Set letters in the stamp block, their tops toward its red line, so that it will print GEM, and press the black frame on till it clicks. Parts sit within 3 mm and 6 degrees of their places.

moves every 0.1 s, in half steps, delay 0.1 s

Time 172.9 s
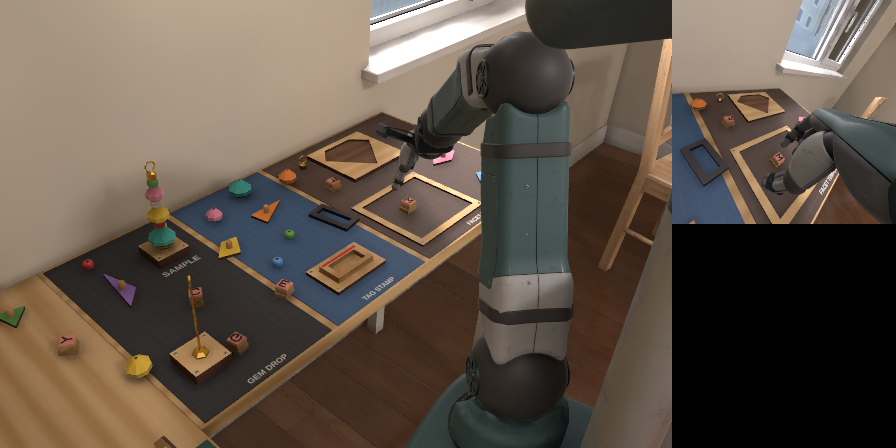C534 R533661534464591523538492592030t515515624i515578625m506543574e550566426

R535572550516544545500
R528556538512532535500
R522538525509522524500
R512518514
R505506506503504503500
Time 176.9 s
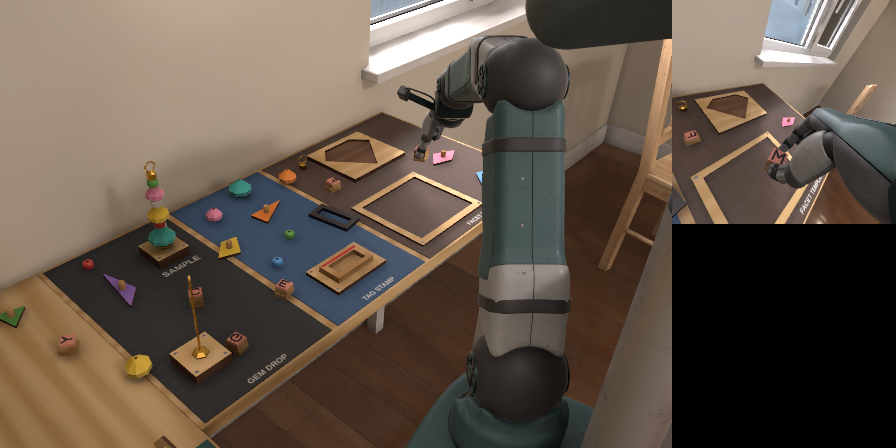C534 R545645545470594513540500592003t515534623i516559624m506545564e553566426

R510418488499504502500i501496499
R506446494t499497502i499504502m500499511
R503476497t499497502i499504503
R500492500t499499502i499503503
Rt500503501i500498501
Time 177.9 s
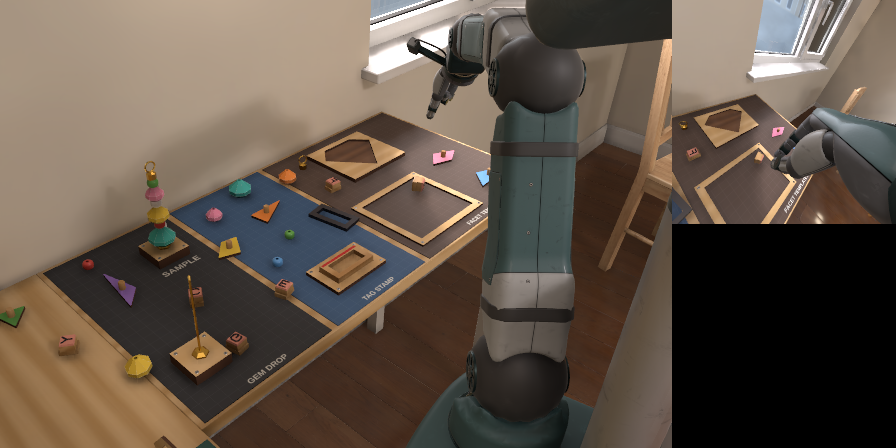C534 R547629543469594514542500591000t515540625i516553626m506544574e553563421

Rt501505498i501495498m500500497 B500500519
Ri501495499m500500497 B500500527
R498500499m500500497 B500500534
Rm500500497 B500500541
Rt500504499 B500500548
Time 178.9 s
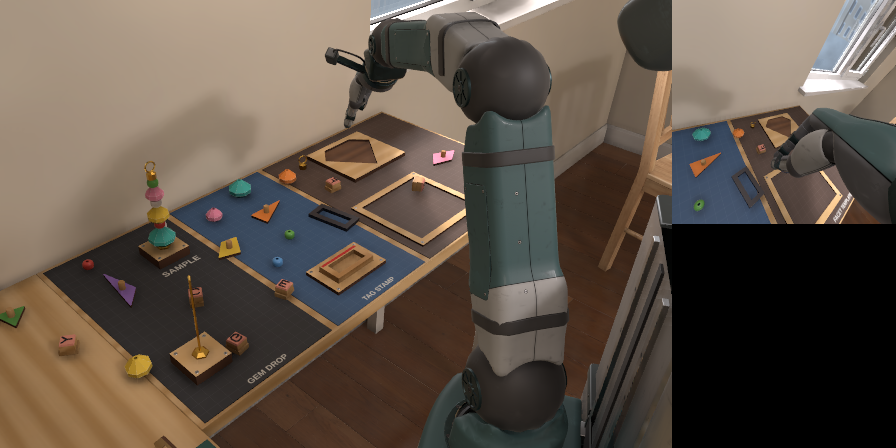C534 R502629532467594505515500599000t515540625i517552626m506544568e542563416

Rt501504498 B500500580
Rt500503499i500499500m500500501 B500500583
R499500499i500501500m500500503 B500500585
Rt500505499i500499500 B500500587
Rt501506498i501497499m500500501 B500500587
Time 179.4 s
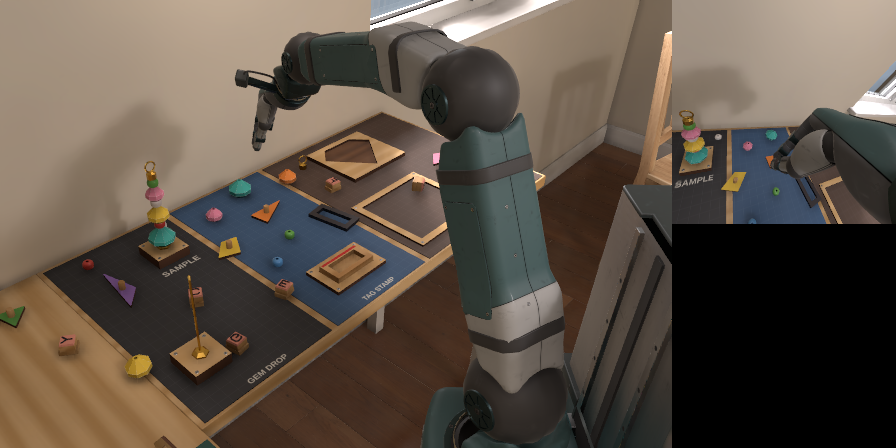C534 R461629507467594495486500599000t515540625i517551626m506544569e532563408

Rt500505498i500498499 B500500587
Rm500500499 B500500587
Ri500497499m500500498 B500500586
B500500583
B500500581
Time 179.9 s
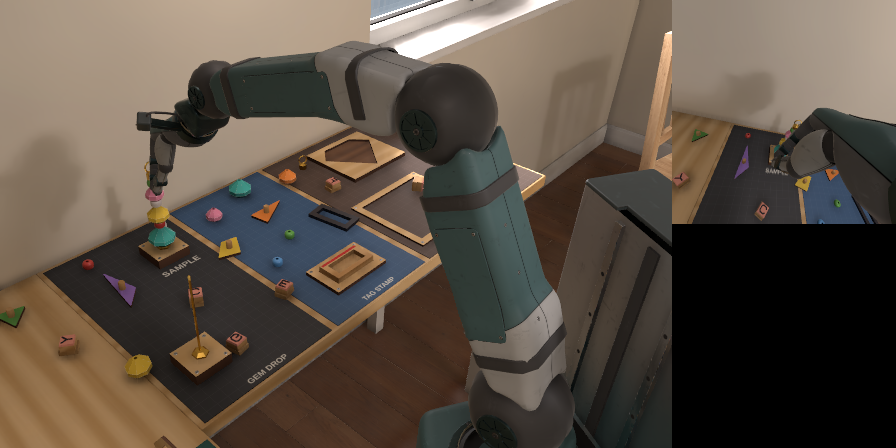C534 R423629464470594484454500589000t515541624i517553626m506544569e523563393

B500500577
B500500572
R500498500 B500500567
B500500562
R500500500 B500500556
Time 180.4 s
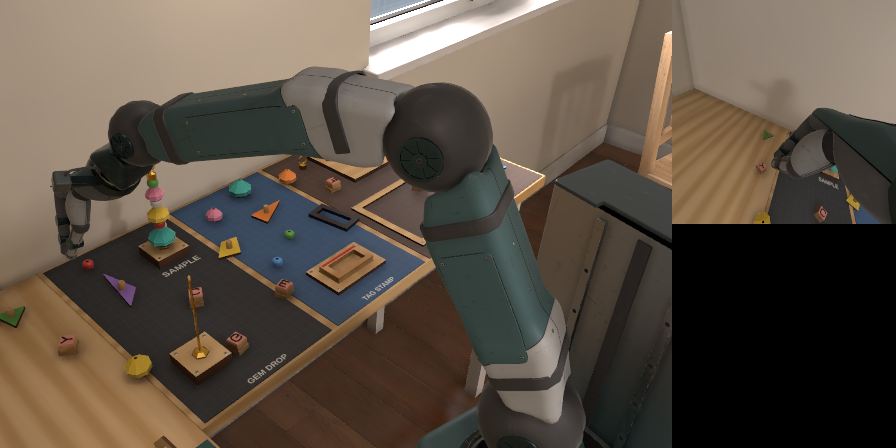C534 R406629424475594477432500573000t514541624i517553626m507544568e521563382

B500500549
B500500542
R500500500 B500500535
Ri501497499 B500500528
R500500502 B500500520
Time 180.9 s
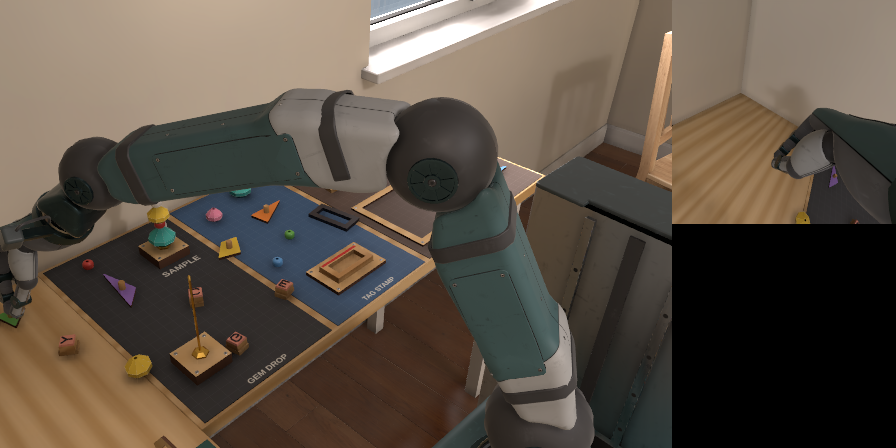C534 R401629399479594474422500562000t514541624i517553626m506544568e521563377

B500500512
R500500502 B499500504
B495500500
B487500499
B478500499
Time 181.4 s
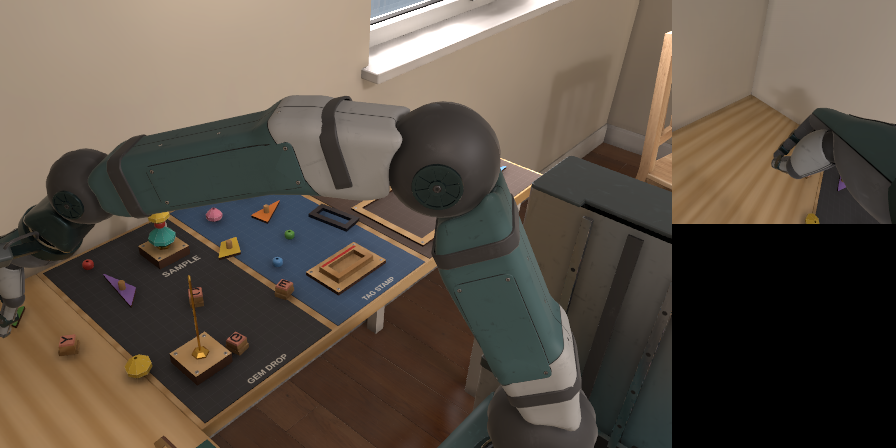C534 R401629394480594473419500559000t515541624i517553626m506544568e521563375

B470500499
B463500499
B455500499
B448500498
B443500498
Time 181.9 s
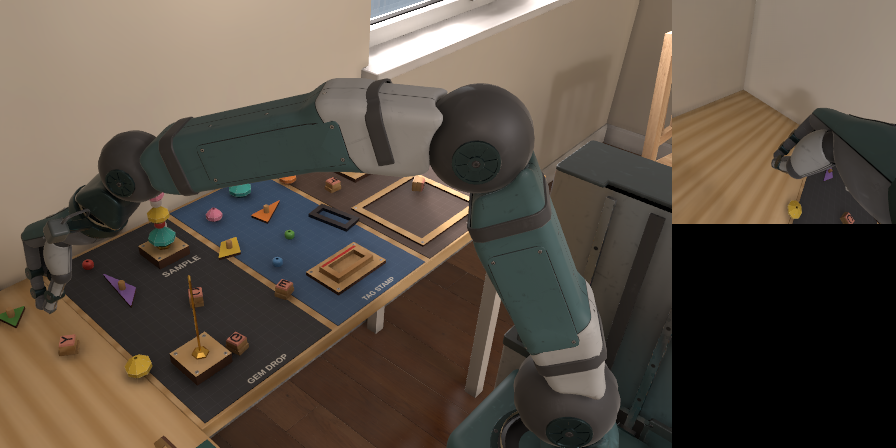C534 R412629406480594473420500559000t515541624i517553626m506544568e533563387

B438500498
B434500498
B430500498
Rt500503499 B427500498
B426500498
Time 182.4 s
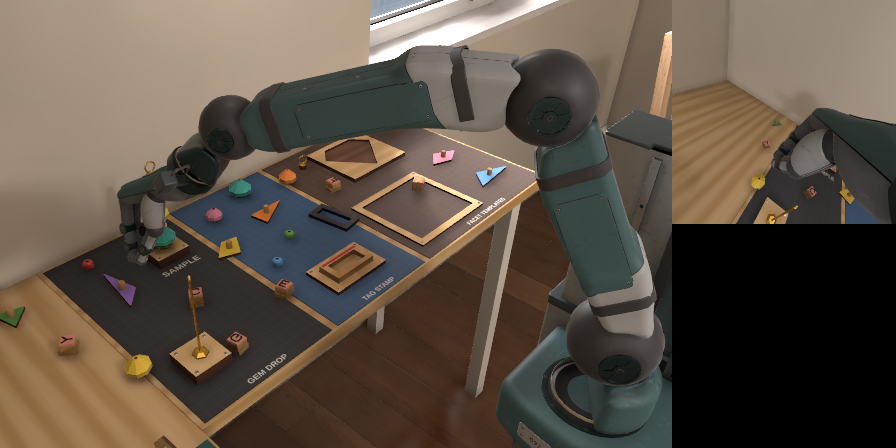C534 R435629430480594473420500560000t515541624i517553626m506544568e556563411

B426500498
B426500498
B427500498
B429500498
B433500498
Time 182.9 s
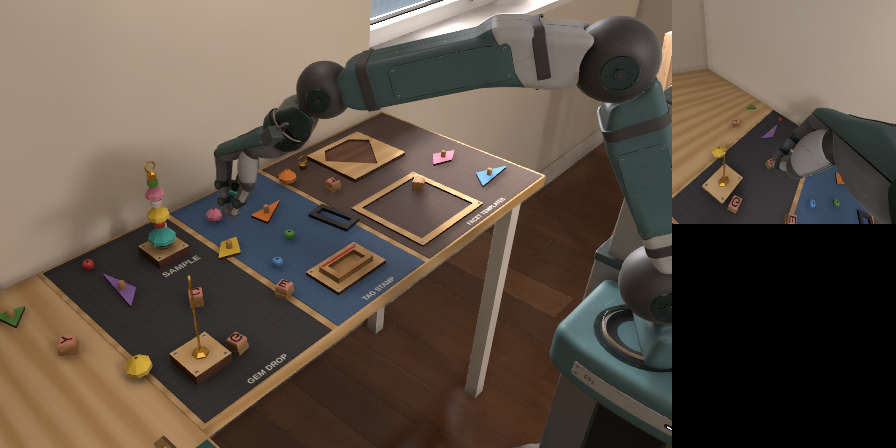C534 R463629459480594473420500560000t515541624i517553626m506544568e583563438

B437500498
B443500498
B449500498
B456500498
B463500499
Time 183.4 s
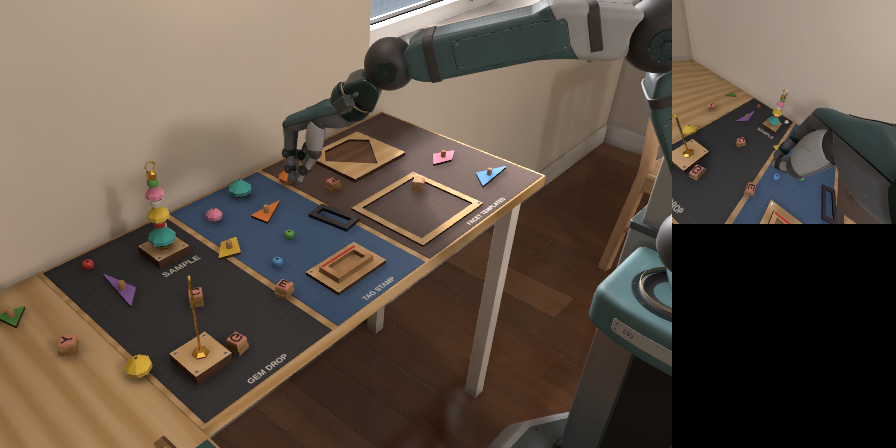C534 R485629482479594473421500561000t515541624i517553626m506544568e605563461

B470500499
B478500500
B486500500
hold
hold
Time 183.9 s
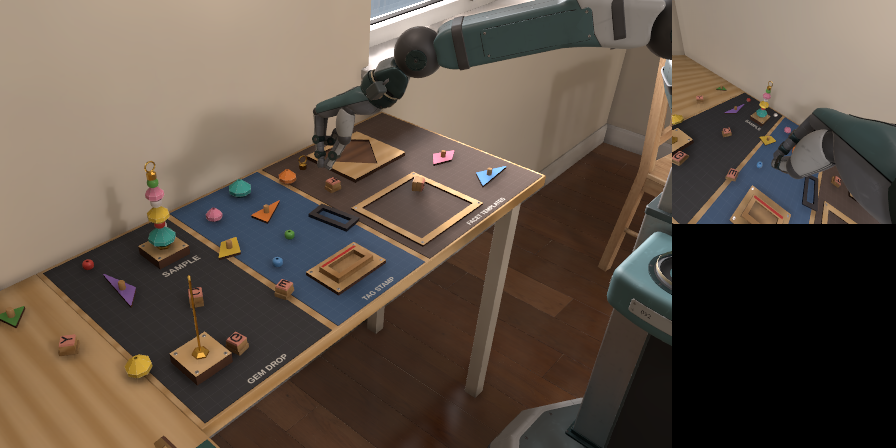C534 R496629493479594473421500561000t515541624i517553626m506544568e616563471

hold
hold
hold
Rt500502498
hold
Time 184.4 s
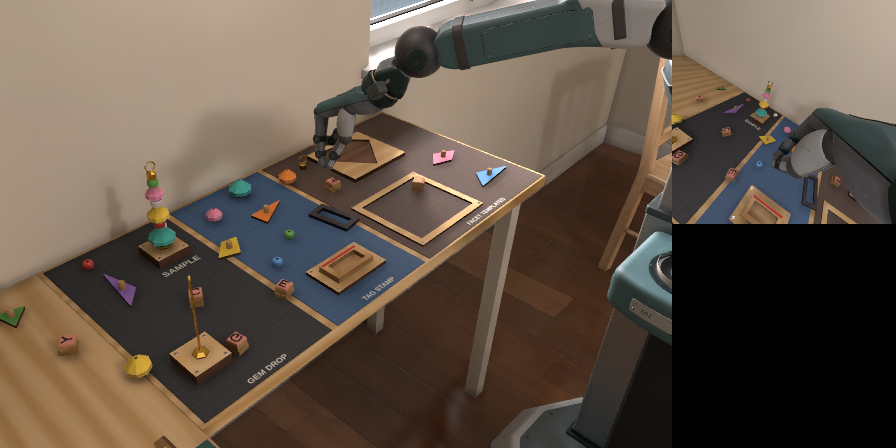C534 R495629493479594473421500561000t515541624i517553626m506544568e615563471

hold
hold
R502502502
R513510515498506502500t500499500i500502500
R526520534498512504500t500487502i498514502m500500503
R544534559495520508500t500475501i498527501m500500505
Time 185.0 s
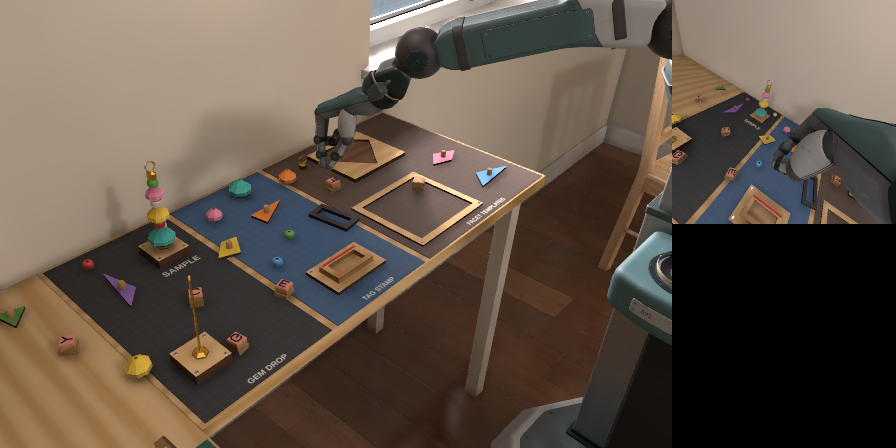C534 R497631495478594473423500563000t514540623i517553626m506544568e617563472

R559548578493528510500t500474501i498527500m500500505
R570556593491532511500
R574558597491534511500i500507499
R575560601493536512500t501498500
R575562601493536512500
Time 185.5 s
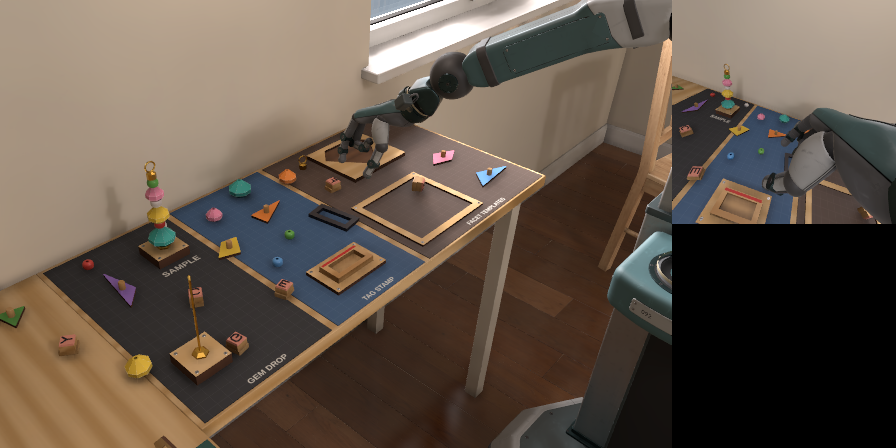C534 R511642513464590475439498580034t514513624i515581626m506544574e624561474

R577562602493536514500i500499500
R577560602495536514500t500501500
R577560602495536514500
R577562602495536514500
R577562600495536514500t500501500i500499499
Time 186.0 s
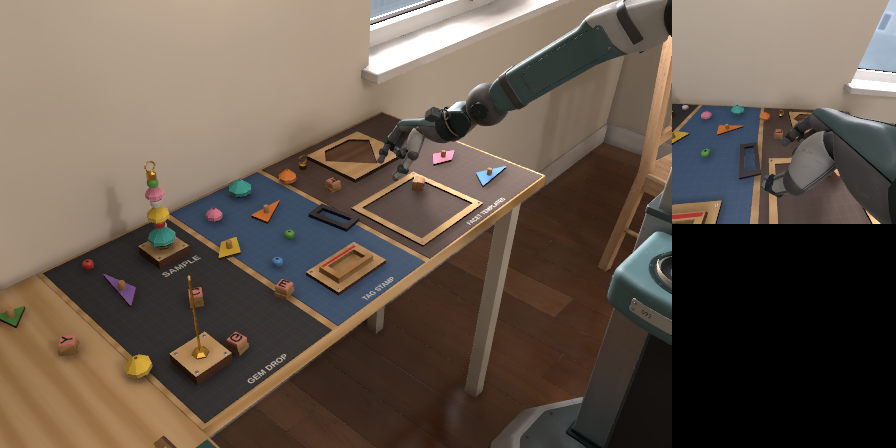C534 R531659541445582485471498596034t515513624i516581626m506544574e625562483

R577562600497536516500
R574560595497534516500
R566556587497530514500
R551544568499522510500
R535532546500514506500
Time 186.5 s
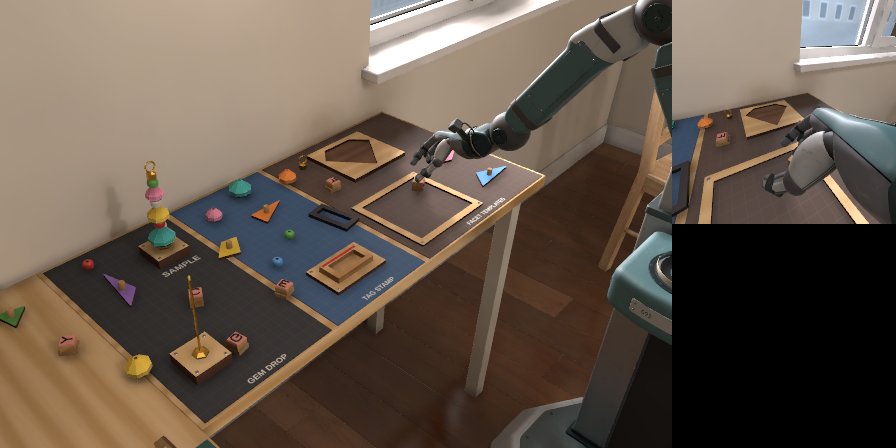C534 R548674564432574500500500600033t515514624i516580625m506544574e621568496

R520518525500508502500
hold
hold
R502500500500500500500
R500504502t500505500i500495500
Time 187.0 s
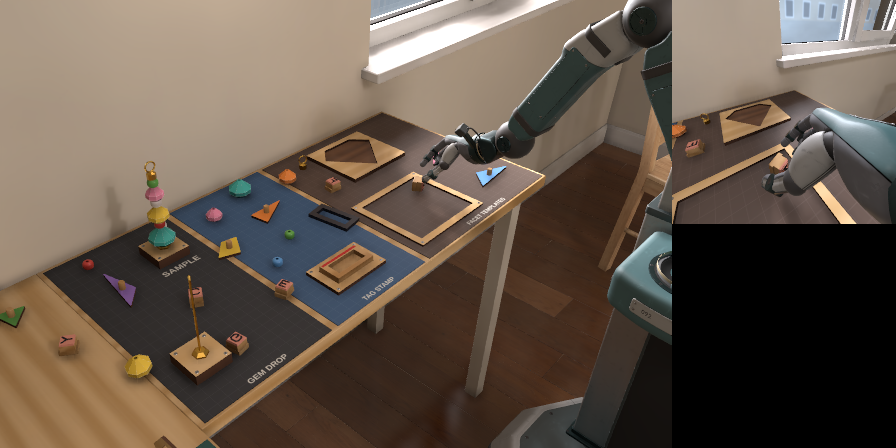C534 R551677568431572504505500600033t515514624i516580625m506544574e621569498

R495518516500502500500
R492536528
R492546524500502500500t500504500i500496500
R497542512t500504500i500496500
R500526502i500496500
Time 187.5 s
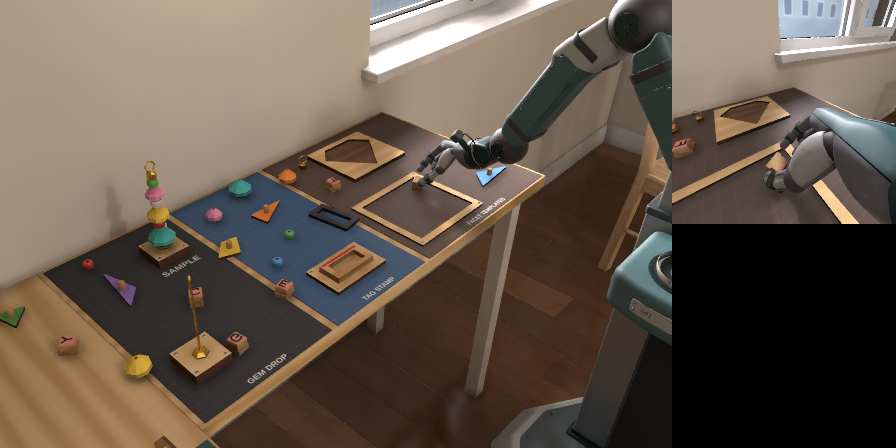C534 R550683572431572504506500600025t515519624i516574625m506544574e617573503

Rt500504500i500496500
Rt500504500i500496500
Rt500504500i500496500
Rt500504500i500496500
Rt500504500i500496500
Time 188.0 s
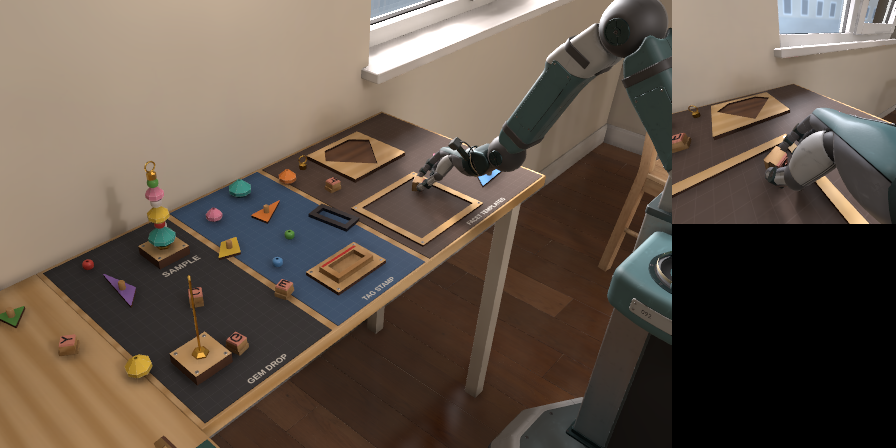C534 R550686572431572504506500600016t515525624i516568625m507544574e615575505

Rt500505500i500496500
Rt500503499i500497499
Rt500504499i500496499m500500497
hold
R500496500t500508498i500492498m500500497
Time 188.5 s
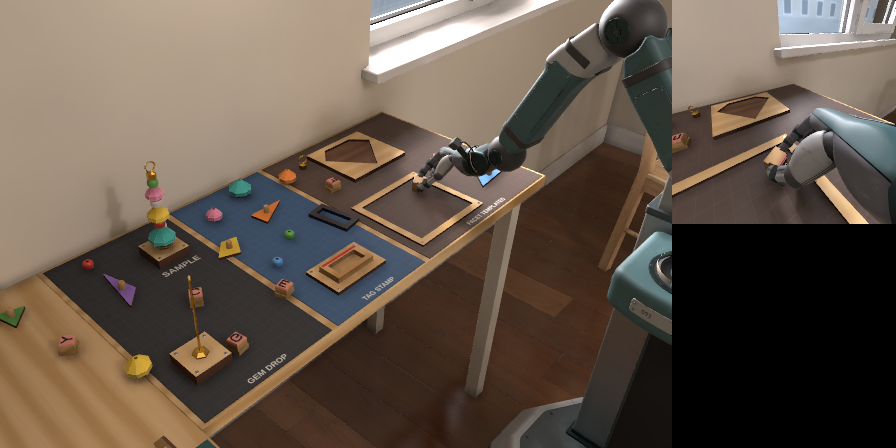C534 R550686572431572504506500600014t515527624i515567625m507544573e615575505

R500480500t501510498i501490498m500500497
R500462498502496496500m500500497
R495458490515480481500m500500497
R488466477528464466500m500500497
R484480471535454458500m500500497
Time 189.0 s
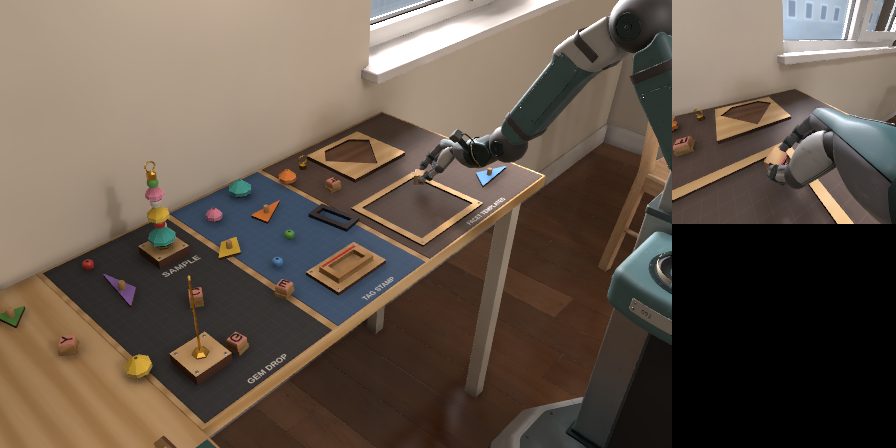C534 R549680571437578504497493600012t515528624i515566625m507544568e619571500

R482488469539450457500
R482496467539450457500m500500497
R482498465539448457500
R483498463541448457500
R483498463541448459500m500501499
